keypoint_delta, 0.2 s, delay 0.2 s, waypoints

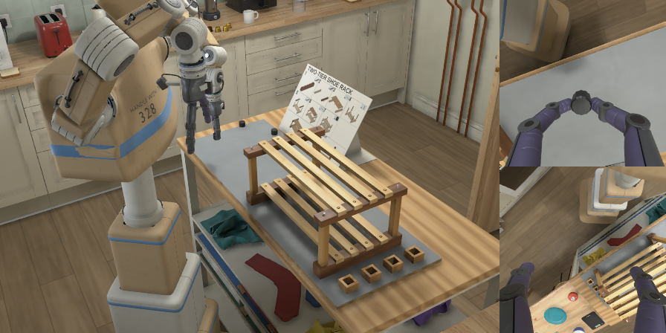R -150 635 1181, 0 100 0, 20 0 98, 126, tips 0 -74 146, 0 74 147. L -174 1023 1880, 0 100 0, -19 0 98, 20, tips 0 17 145, 0 -20 146. Base. Camera 1161, -3 53 85, 100 5 0

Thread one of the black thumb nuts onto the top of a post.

R500500500500500500500499500i500500500 L557456426499500484499500514t500469482i500544471 B500500500
